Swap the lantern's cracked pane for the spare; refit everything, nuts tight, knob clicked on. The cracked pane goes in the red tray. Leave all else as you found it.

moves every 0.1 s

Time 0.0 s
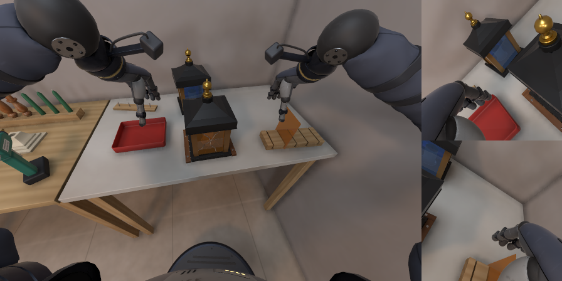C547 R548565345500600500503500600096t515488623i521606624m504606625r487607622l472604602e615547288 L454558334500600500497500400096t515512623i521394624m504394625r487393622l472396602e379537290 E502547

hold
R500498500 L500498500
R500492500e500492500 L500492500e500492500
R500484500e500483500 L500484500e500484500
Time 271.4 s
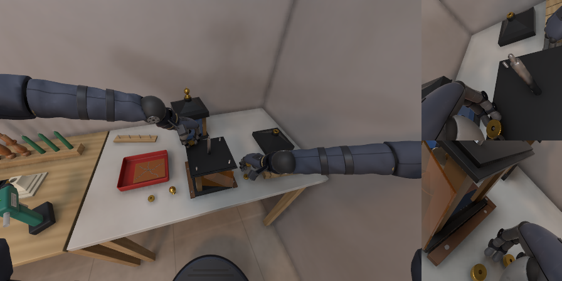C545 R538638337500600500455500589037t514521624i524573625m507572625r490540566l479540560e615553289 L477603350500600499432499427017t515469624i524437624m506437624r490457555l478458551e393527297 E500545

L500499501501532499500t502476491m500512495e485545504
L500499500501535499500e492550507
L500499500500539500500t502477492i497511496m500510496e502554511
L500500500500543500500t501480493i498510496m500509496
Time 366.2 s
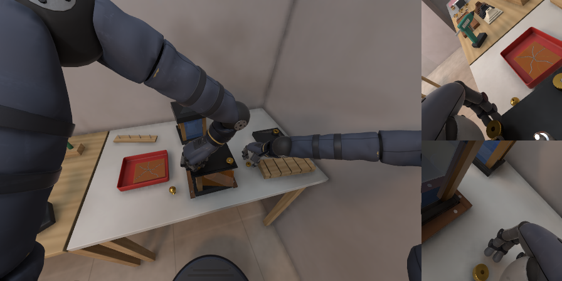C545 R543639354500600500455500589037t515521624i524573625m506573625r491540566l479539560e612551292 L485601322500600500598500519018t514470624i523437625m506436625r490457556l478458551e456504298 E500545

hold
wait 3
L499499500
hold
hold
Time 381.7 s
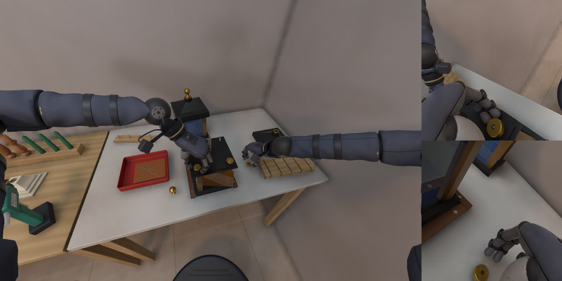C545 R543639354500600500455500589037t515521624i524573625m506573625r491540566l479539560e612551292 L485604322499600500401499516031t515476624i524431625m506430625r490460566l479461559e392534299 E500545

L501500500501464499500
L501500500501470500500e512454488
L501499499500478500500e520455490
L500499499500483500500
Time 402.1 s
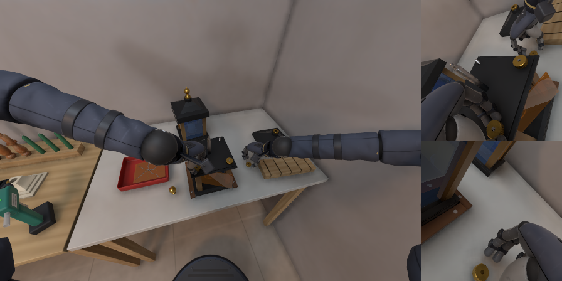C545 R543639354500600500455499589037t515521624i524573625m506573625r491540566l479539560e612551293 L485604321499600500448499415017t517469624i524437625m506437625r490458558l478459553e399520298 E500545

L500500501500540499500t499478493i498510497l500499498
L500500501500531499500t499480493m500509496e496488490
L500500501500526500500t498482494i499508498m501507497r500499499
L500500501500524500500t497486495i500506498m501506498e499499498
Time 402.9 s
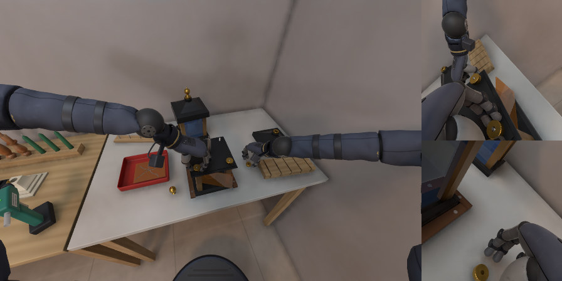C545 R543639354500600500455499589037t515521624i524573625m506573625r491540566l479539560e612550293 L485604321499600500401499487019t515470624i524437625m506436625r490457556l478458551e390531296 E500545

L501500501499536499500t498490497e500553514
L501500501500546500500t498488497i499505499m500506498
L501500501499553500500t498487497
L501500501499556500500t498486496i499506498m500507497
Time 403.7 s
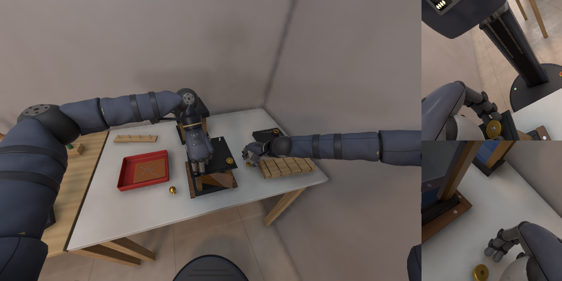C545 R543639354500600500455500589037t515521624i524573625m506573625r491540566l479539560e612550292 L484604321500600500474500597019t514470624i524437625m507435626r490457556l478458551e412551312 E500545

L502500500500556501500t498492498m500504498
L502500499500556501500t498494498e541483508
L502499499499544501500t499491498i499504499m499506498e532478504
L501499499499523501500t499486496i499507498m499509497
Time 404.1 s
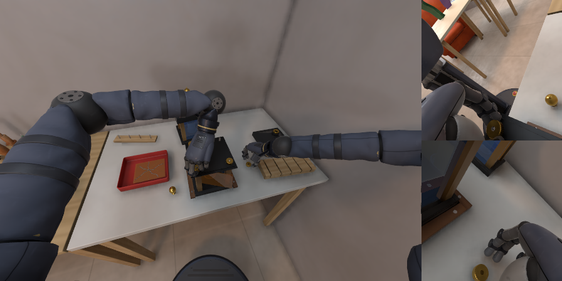C545 R543639354500600500455500589037t515521624i524573625m506573625r491540566l479539560e612550292 L484604322500600500546500589019t514470624i524437625m507435625r490457556l478458551e428545316 E500545

Lt500484495i499508498
Li499507498
Lt499486495i499506498
Lt499493498i499503499m500504499
Lt500500501i499500500m500501500
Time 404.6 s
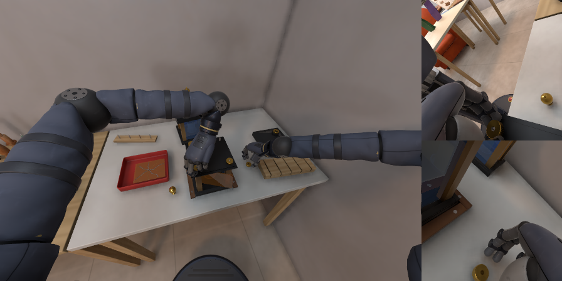C545 R543639354500600500455500589037t515521624i524573625m506573625r491540566l479539560e612550292 L484604322500600500552500586019t514471624i524437625m506436625r490457556l478458551e429544316 E500545

Lt500501500i500499500m500499500
Lt500502500i500497500m500497500
Lt500503500i500496500m500496500
Lt500503500
Lt500503500r500501501l500501501
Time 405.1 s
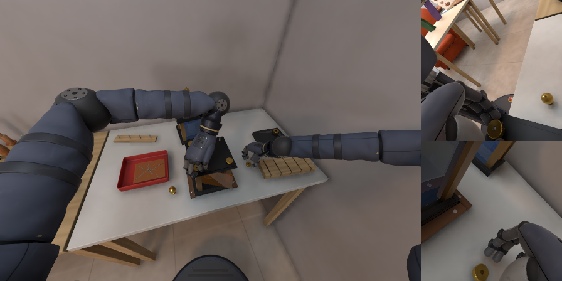C545 R543639354499600500455499589037t515521624i524573625m506573625r491540566l479539560e612550292 L485604321500600500552500586025t514473625i524433625m506432625r490457556l478458551e429544316 E500545

Li500499500r500500503l500500503
Li500499500r500501504l500501504
Lt501500500i500499500r500504505l501502506
L500500500501488500500i500499500r500502506e494499499
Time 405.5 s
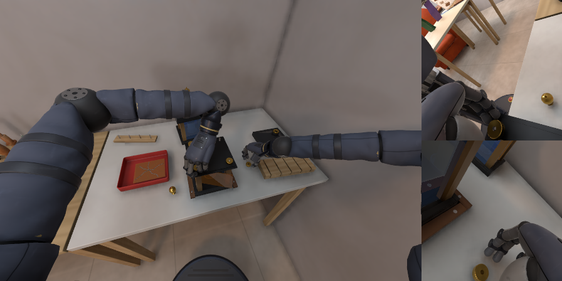C545 R543639354499600500455499589037t515521624i524573625m506573625r491540566l479539560e612550292 L485604321500600500550500586029t515475625i524432625m506431626r490460561l478460556e429544316 E500545

L500500500501466500500l501500502e482499497
L499500500500450500500r500499503l500500502
L499500500500445499500r500500502e459502490
L499500500500445499500
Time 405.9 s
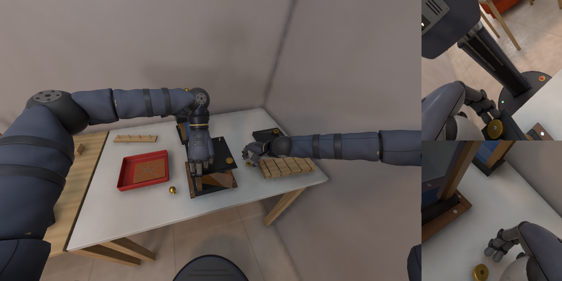C545 R543639354500600500455500589037t515521624i524573625m506573625r491540566l479539560e612550292 L485604321499600501482499598029t515475625i524431625m506431626r490459566l478460559e418544313 E500545

L499499500500444500500l501501501e455496483
L500499499500456499500t500501500
L500499500500478499500m500501499
hold
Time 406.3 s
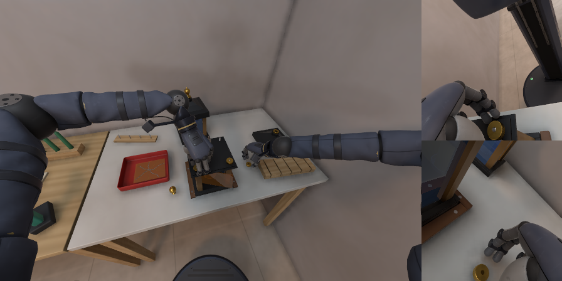C545 R543639354500600500455499589037t515521624i524573625m506573625r491540566l479539560e612551293 L485604321499600500437500578030t515476625i524431625m506431625r490460566l479461560e404543308 E500545

hold
Lt500494500i500504500m500504500
hold
Li500504500m500504500
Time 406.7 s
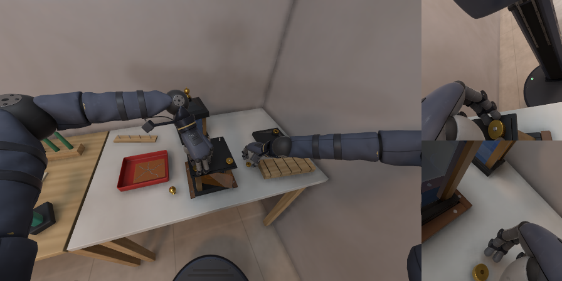C545 R543639354500600500455500589037t515521624i524573625m506573625r491540566l479539560e612551293 L485604321500600500437500578023t515472625i524434625m506434625r490460566l479461560e404543308 E500545

Lt500499499i500499500m500499500
Lt502485496i499505499m500505498r500500499l500500499
Lt504468487i498515495m499514494r500500497l500500497
Lt507454474i497523490m499522489l501500497
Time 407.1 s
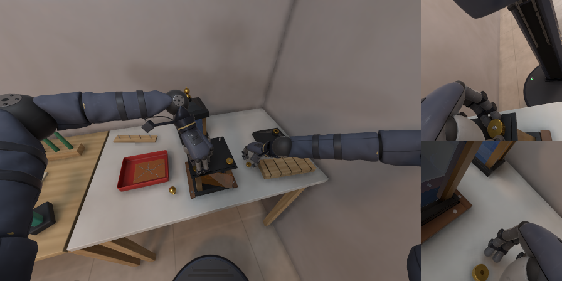C545 R543639354500600500455500589037t515521624i524573625m506573625r491540566l479539560e612550292 L485604321500600500437500578017t514469624i524436625m506437624r490460564l479461558e404543308 E500545

Lt507454473i497523490r500500497
L500500498500512500500t507457476m499520490r500500497l501499497
L500500498500534500500t507460479i496520492m498519491e527501512
L500500498500550500500t506465483i496517494m498516493r500500497l500500498
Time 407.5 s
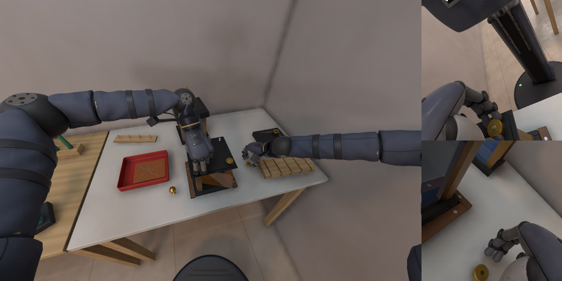C545 R543639354500600500455500589037t515521624i524573625m506573625r491540566l479539560e612550292 L485604322500600500464500593016t514468624i525437624m507437624r490460561l479460555e409544310 E500545

L501500499500555501500t505472488i497513496m499512495r500500497l500500498e545500515
L500500499500556501500t503479492i498509497m499508497l500500498
L499500498500556501500t500484495i498508498m500505498r500499497l500499498e538496508
L499500499500544501500t499492498i499504499m500502499r500500499l500500499
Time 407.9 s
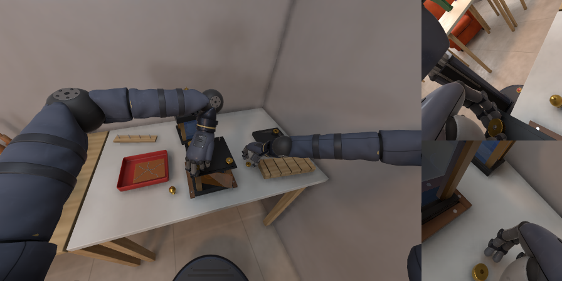C545 R543639354499600500455500589037t515521624i524573625m506573625r491540566l479539560e612550292 L485604321500600500542500591017t519469624i524435625m505438624r491459558l479460552e425544315 E500545

L498500499500522501500t498500500i500501500m501500500r500500501l500500501
Lt498501500i501499500m500498500
L498500500500501500500t497502499i501498499m500497500
Lt498502499i500496500m500496500
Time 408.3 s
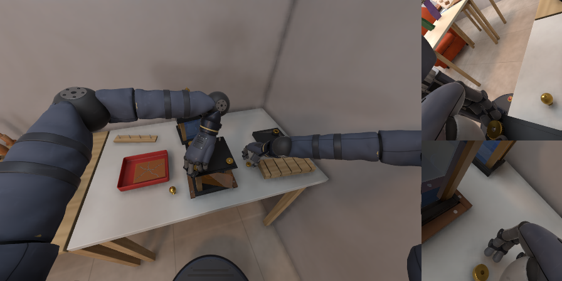C545 R543639354500600500455500589037t515521624i524573625m506573625r491540566l479539560e612550292 L485604321500600500552500586022t518472624i525434625m505435624r491460559l479460553e429544316 E500545

Lt498506499i500495500m500494500r500500502l500500502
Lt497507501i499497501m501494501r500500504l501501503
Lt498504501m501497501l501502503
Lr499500504l500501503
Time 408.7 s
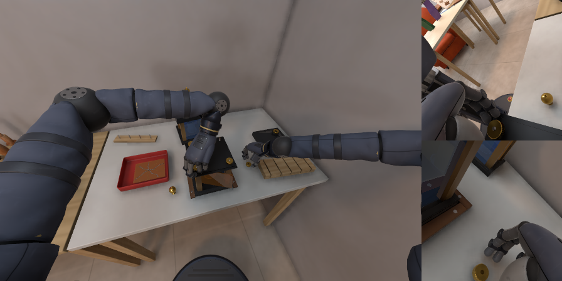C545 R543639354499600500455499589037t515521624i524573625m506573625r491540566l479539560e612550293 L485604321500600500552500586033t516478624i524430626m506429625r491460563l479462557e429544316 E500545

hold
hold
R500511500 L500485500t499499500r500500502l500500501
R500521501t500504500i500496500m500496500 L500471500500499500500t499503500i500496500m500496500e499479496
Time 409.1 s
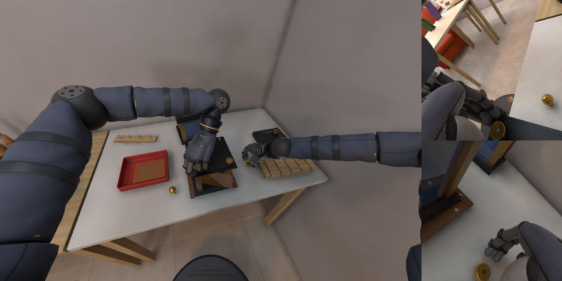C545 R543642354500600500455500589037t515521624i524573625m506573625r491540566l479539560e612552293 L485600321500600500551500586032t515477624i524430626m506430625r490460566l478462559e429543316 E500545

R500517501t500510500i500495500 L498469500500492500500l500499501e495477495
R500505500500500500500t500504500i500495500m500496500 L495476499500483500500t500503500e488484495
Rt500503500i500495500m500496500 L491482499500472500500e478491494
Rt500503500i500495500m500496500 L489487499500465500500e471494492
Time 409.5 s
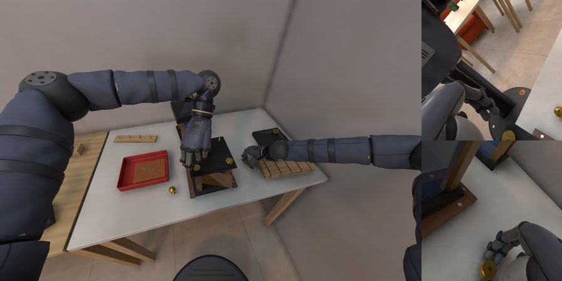C545 R543645355500600500455500589025t515527624i524566625m506567625r491540566l479539560e611554294 L482590321500600501523499597039t515480624i524426626m506426625r490460566l478461559e423535313 E500545

Rt500503500m500496500 L488489500499462500500e465495489
Rt500501500i500499500m501500500 L489490500500461499500e463496487
Rt502516495i498491497m500493497r499500499l500500499 L489491499500461499500e460495483
R500500500t503530488i497484495m499486494r500500497l500500497 L489492499500461500500e461496481
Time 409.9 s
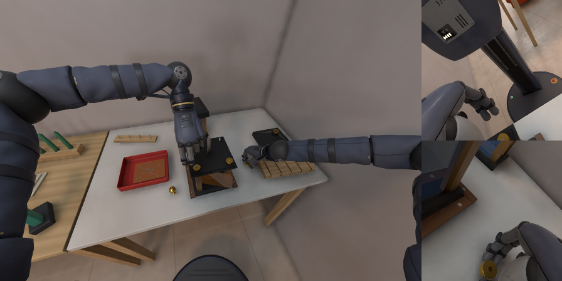C545 R543645355500600500455500589018t515530624i524563625m506564624r490540565l479539559e611554294 L477586321500600500467500594039t515480624i524426626m506426625r490460566l478461559e408533308 E500545

Rt504535484i497481493m499483492l501500497 L488493499500462500500e462494478
Rt504533485r500500497 L488495499500462500500e462495475
Rt503531486m500484493r500500497l501501497 L489497499500461499500e463495473
Rt503527489i498484494m500486494 L489498499500461499500e465495471
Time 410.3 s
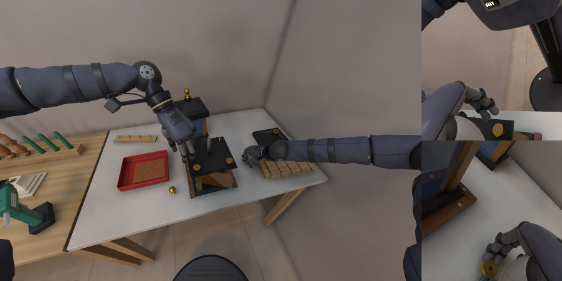C545 R543645355500600500455500589017t515532623i524563625m506564624r490540561l479539555e611554294 L473585321500600500421500561039t515480624i524426626m506426625r490460566l478461559e392531298 E500545

Rt502522492i498487496m499489496r500500497l500500498 L489498499500462500500e468495470
Rt501517494i498490496m499491497r500500497l500500498 L489501499500462500500e471495469
Rt501512497i498492498m499494498l500500498 L489504499500462500500e474493468
Rt500508498i499494498m500495498r500501498l500501498 L489507499500462500500e478492469
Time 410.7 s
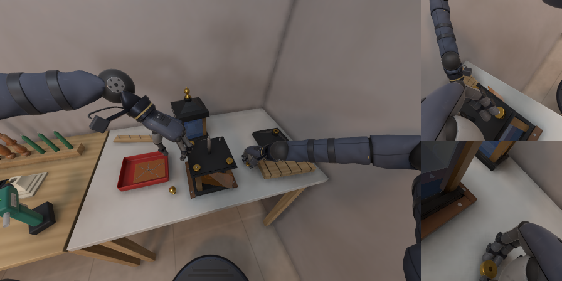C545 R543645355500600500455500589018t515530624i524563625m506564625r491540558l479540553e611554294 L468585320499600500400499509039t515480624i524426626m506426625r490460566l478461559e380528285 E500545

Rt500507499i499495499m501496499 L489513499500462500500e482493472
Rt500508498l500501499 L489518499501462500500e485496476
Rt501511497i499494499m500495499r499501499l500501499 L490524499501464500500e489499483
Rt501510497i499495498m500496498 L491528499500467500500e495500491
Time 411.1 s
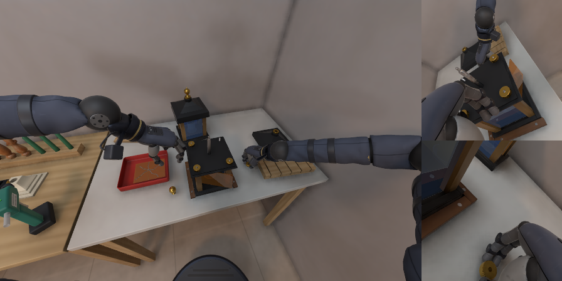C545 R543645355500600500455500589018t515530624i524563626m506564625r490541557l478541551e611554294 L464594320500600500410500457039t515480624i524426626m506426625r490460566l478461559e374526275 E500545

Rt501509497r499501499l500501499 L491534499500469500500e497509499
Rt500507499i499496499m500497499r500502499 L491539500500470500500e494524505
Rt501509498i499495499m500496499 L491544500500470500500e494539511
Rt501516496i499492498m499493498r500501500l500500501 L490549500501467500500e499545516
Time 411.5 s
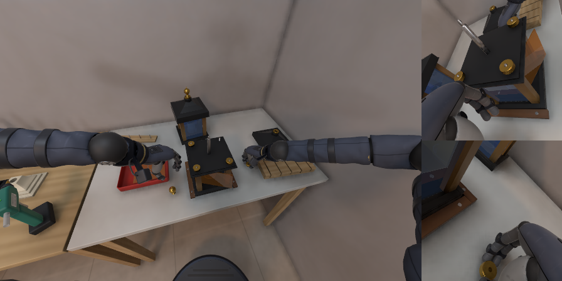C545 R543645355500600500455500589019t515529624i524563625m506564625r490543556l478542551e611554294 L460612320500600499437499422039t515480624i524426626m506426625r490460566l478461559e372535276 E500545

Rt502517494i499491497m499492497 L490551501501465500500
Rt501514496i499493498m500494498 L492544501501469500500
R501500500t501510497i499494498m500495498l500500499 L494534501501476500500
Rt501508498i499495499m500496499 L497519500501487501500
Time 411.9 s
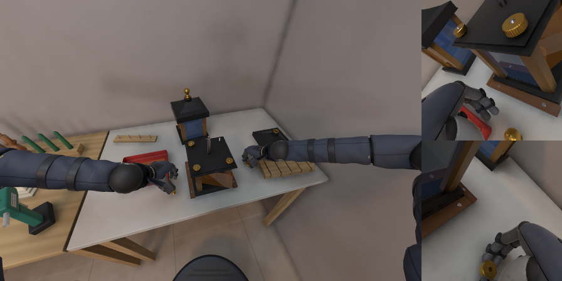C545 R543645355500600500455500589018t515530624i524562625m506564625r490543556l478542551e611554294 L457628320501600500473500404039t515480624i524426626m506426625r490460566l478461559e374550284 E500545

Rt501507498i499496499
Rm500497499
Rt500506499 L500500500500500500500
R500498500t500505499i499497499m500498499l501500501
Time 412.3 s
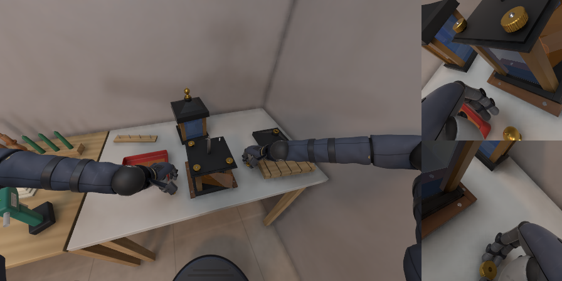C545 R543645355500600500455500589019t515529624i524563626m506564625r490543556l478542551e611554294 L457629320500600500474500403039t515480624i524426626m506426625r490460566l478461559e375552285 E500545

R500489500
R500479500500499500500r500500501e506491494
R497471500500495500500t501506498e505488494
R495466500500489500500t501508498i499496499m500497499
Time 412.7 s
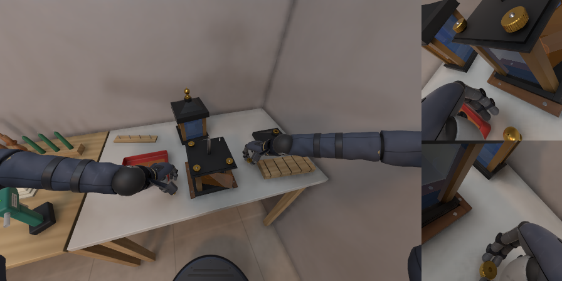C545 R543635355500600500450500587019t514529624i524563626m506564625r490543557l478542551e612551292 L457629320500600500474500403039t515480624i524426626m506426625r490460566l478461559e375551285 E500545

R492461500500482500500m500496499r500500499
R489457501500477500500t501512497i499493498m500494498e497471498
R488455502500475499500t501514496e500486497
R487454502500473500500i499492497m500493497
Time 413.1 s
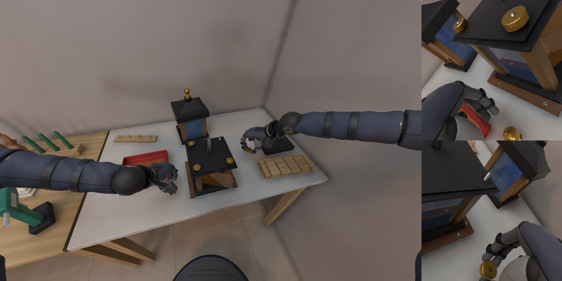C545 R539617355501600501425500566018t515530624i524563625m506564625r490543556l478542551e613541290 L457629320500600500474500403039t515480624i524426626m506426625r490460566l478461559e375552285 E500545

R487456500499471500500t501513497i499492498
R486458500499469500500t501511497i499493498m500494498l500500499
R484464500500467500500
R484472501500466501500t501510497i499495498m500495498
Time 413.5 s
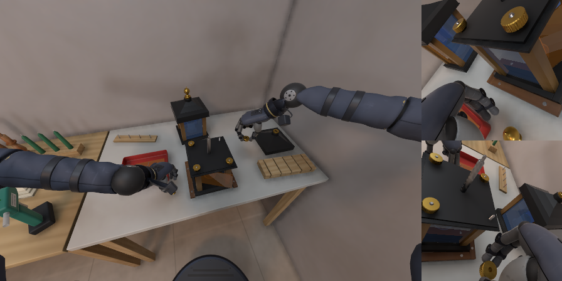C545 R533602355500600500405500532018t514530624i524562625m506563625r490543556l478542551e610542293 L456629320500600500474500403039t515480624i524426626m506426625r490460566l478461559e375552285 E500545

R484480501500466500500t501508498i499495499m500496499e476503522
R484486502500465500500t501507499i499496499m500497499e471502524
R483491502500464500500l501500501e466505526
R483496501499464500500t501506499i499497499r500500501e463508525
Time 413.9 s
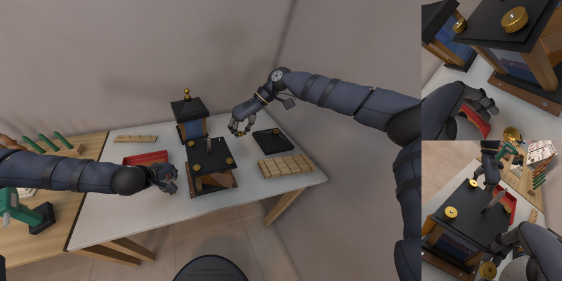C545 R525595356500600500403500474019t514529625i524562626m506564625r490543556l478542551e598544303 L457629320500600500474500403039t515480624i524426626m506426625r490460566l478461559e375552285 E500545

R483499501500464500500t501505499m500498499l501499502e459505524
R483500501500464500500t500504499i500498499r500499502l500499502e455505523
R483500501500463499500t500503499m500499499r500499503l500499503e451504520
R483500501500463499500m500499500r500499503e448503517
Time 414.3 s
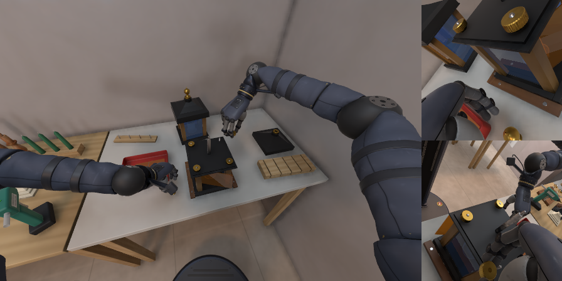C545 R518595357500600500430499428020t514528624i524562625m506564625r490542559l478540554e580547312 L457629320500600500474500403039t515480624i524426626m506426625r490460566l478461559e375552285 E500545

R483500501501464499500t500504499r500499503l501499502e448499513
R483500501501464500500t501508498i499496499m500497499e446496510
R485499501500467500500t501512497i499495499m500495498r500500499l500500499e448497506
R488498501500473499500t501511497r500500497l500501498
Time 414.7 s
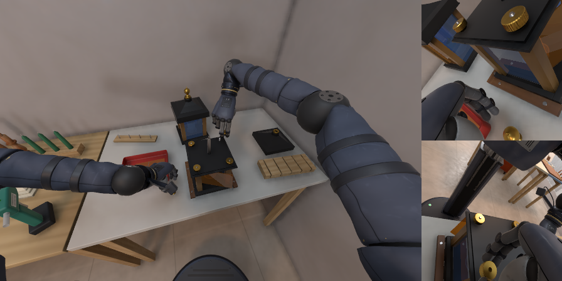C545 R511595357499600499473499404019t515530624i524562625m506564625r490541560l478540554e558546317 L457629320500600500474500403039t515480624i524426626m506426625r490460566l478461559e375552285 E500545

R491500501500478499500i499494498e463494499
R492501500500480499500t501508498i499495499r500501497l500501498e465485495
R493499500501483500500l500501498e469481495
R493499500501486500500m500496499e471485494
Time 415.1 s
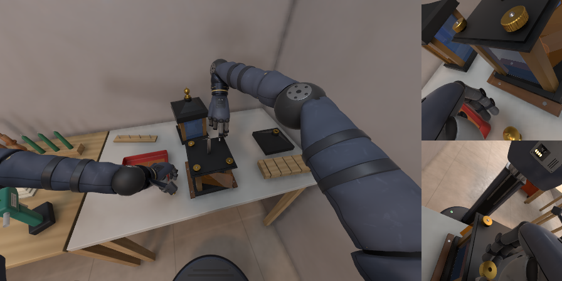C545 R508595357500600500501500400019t515530624i524562626m506564625r490542557l478541552e543541316 L457629320500600500474500403039t515480624i524426626m506426625r490460566l478461559e375552285 E500545

R495500500500488500500t500507499r499501499e471488493
R496499501500490500500t500505499i499496499m500497499r499500500l501500500e472491492
Rt500504499i499497499m500498499r500500501l501499501e483495495
Rt501504499i499498499r500499503l501499502
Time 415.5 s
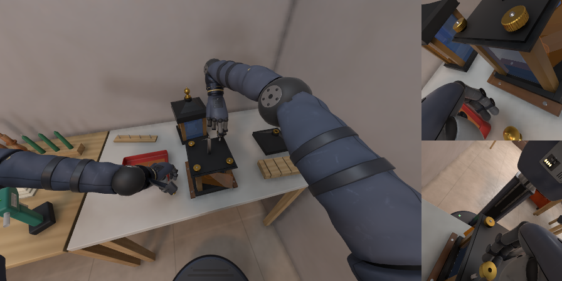C545 R506594357500600500512500401019t514528624i524562626m506564625r490542557l479541552e533537313 L457629320500600500474500403039t515480624i524426626m506426625r490460566l478461559e375552285 E500545

Rt501503499m500499499r500499503l500499503
Rm500499500r500499503l500499503
R500501500t500505499m500498500
R500507500501499499500t501510498i500496499m500496499l501500500
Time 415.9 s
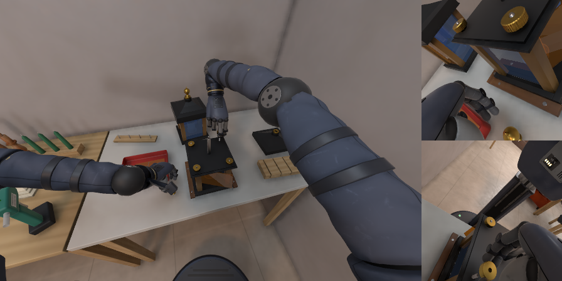C545 R506595358500600500512500401020t515528624i523563625m506564626r490541561l478540555e532538313 L457629320500600500474500403039t515480624i524426626m506426625r490460566l478461559e375552285 E500545

R500512501t501513497i499494499m500494498r500501498l501501498
R501513501500500500500t501512497i499494498m500495498e504510503
R501511501t500508498i499495498m500496498r500501497l500501498e505509502
R501508500t500506499i499496499e504506502
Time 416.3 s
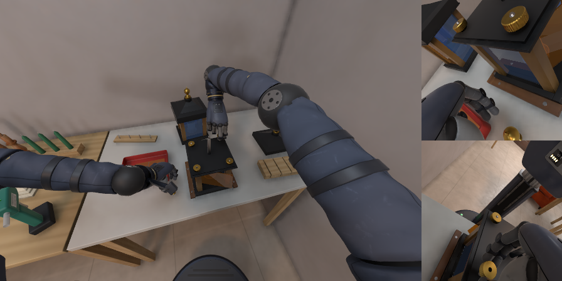C545 R507600358500600500512500401019t515529624i524562625m506564625r490542558l479541553e533541314 L457629320500600500474500403039t515480624i524426626m506426625r490460566l478461559e375552285 E500545

R500506499t500504499i500497499m500498499
Rt500505499r500500501
R500500500t500505499l500500501
Rt500504499i499498500r500499502l500499502
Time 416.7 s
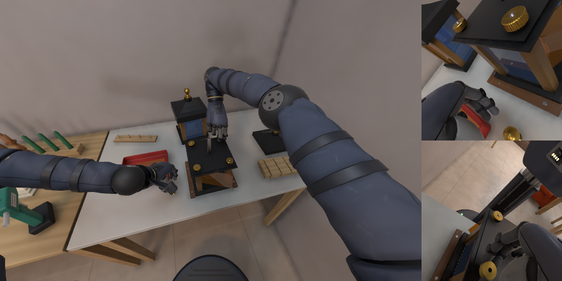C545 R507601358500600500512500401019t514529625i524562625m506564625r490542559l478541553e534542314 L457629320500600500474500403039t515480624i524426626m506426625r490460566l478461559e375552285 E500545

hold
R500501500t501505499
R499504500t501504499m500499500r500500501
R499506500i500498499l501500501
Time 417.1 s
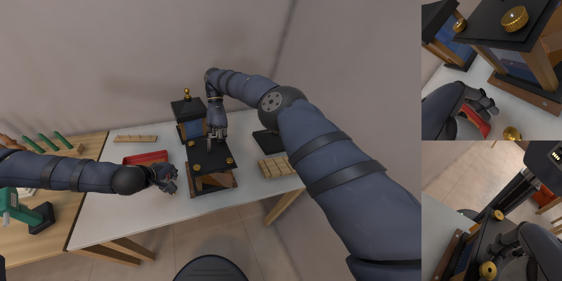C545 R506602358500600500512500401020t515529624i523563626m506564625r490541560l478540554e534542314 L457629320500600500474500403039t515480624i524426626m506426625r490460566l478461559e375552285 E500545

Rt500503499r500500502
R500502500l501500502
Rt500504499m500498499
Rt501509498i499495499m500496498r500500499l500500499
R500500500500505500500t501513497i499493499m500494498r500500497
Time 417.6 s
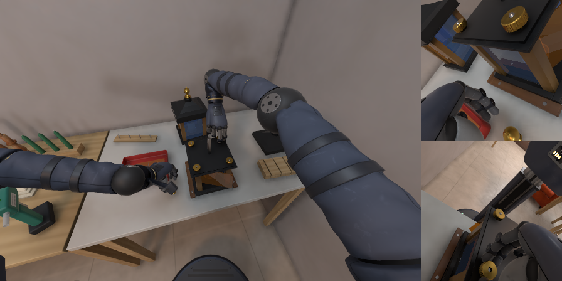C545 R506603358500600500512500401019t515529624i524563625m506564625r490541562l479540556e533543314 L457629320500600500474500403039t515480624i524426626m506426625r490460566l478461559e375552285 E500545

R500501500500524500500t501514496i499493498m500494498l500500498e527501505
R500501500500542500500r500500497l500501498e550500507
R501501500500551501500t501510497i499495498m500496498r500501497l500501498e565501507
R500500500500553501500t501507498i499496499m500497499l500501498e571503501
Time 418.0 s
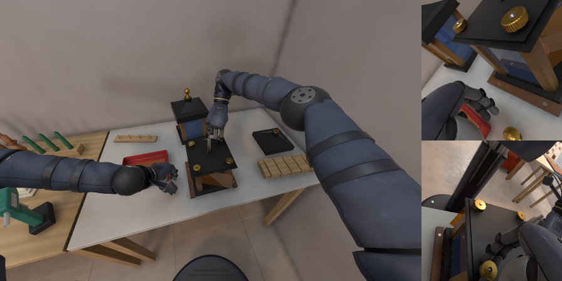C545 R506603358501600500462501408018t514530624i524562625m506563625r490541558l478541553e551543317 L457629320500600500474500403039t515480624i524426626m506426625r490460566l478461559e375552285 E500545

R500500500500553501500t501506499i499497499e573510495
R500500500500553501500t502508498i499496499m500496499
R500499501501553501500t502510498i499495499m500495499r499501499
R500500501501553500500l500501499
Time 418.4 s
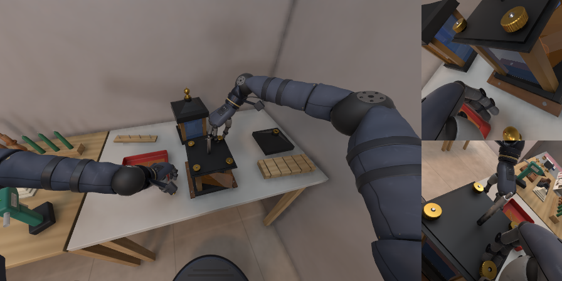C545 R506603358501600501408501461019t515529624i524563626m506564625r490542557l478541552e578544313 L456629320500600500474500403039t515480624i524426626m506426625r490460566l478461559e375552285 E500545

R500500500500552501500t501509498
R500500500500551501500t500506499i499495499m500497499e523465482
R500500500500546501500t500504499i499497499m500498499r500500501l501499501
R500500500500542501500t500504499r500499502l501499502e486444486
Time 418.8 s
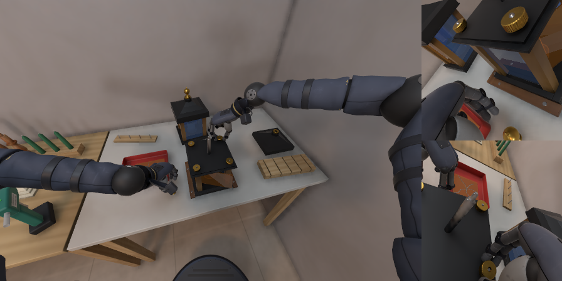C545 R506603358501600500405501532019t515529624i524562626m507564626r490543556l478542551e588531305 L457629320500600500474500403039t515480624i524426626m506426625r490460566l478461559e375552285 E500545

R500501500500537501500t500503499i499498499m500498499r500499504l501498503
R500500501500528500500t501503499m500499499r500499504l501499503
R501500501500521500500l500499503
R501500501500518500500t502506499i499497499m500497499e468472491
